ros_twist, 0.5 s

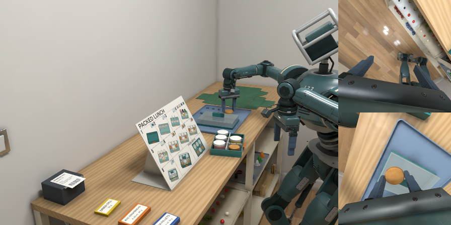R 338 -397 106, 0 -2 -100, 99 16 -1, 51. L 337 327 220, 0 0 -100, 0 -100 0, 110. Base. Camera 841 1389 751, -8 -94 -34, -99 10 -3

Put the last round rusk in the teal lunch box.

right_twist: {linear: {x: 0.025, y: 0.245, z: 0.001}, angular: {x: 0.00, y: -0.02, z: 0.23}}
right_gripper: {position: 0.049}
left_twist: {linear: {x: 0.000, y: 0.000, z: 0.000}, angular: {x: 0.00, y: 0.00, z: 0.00}}
left_gripper: {position: 0.110}
cmd_vel: {linear: {x: 0.000, y: 0.000}, angular: {z: 0.000}}
